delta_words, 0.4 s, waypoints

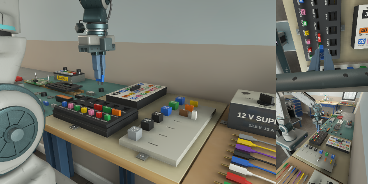R -122 119 593, 1 100 -1, 56 0 83, 8. Base. Camera 275, 0 29 96, 100 0 0

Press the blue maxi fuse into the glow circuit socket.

R left 45 down 63 away 20 tipaway 0 close 8 B500500500
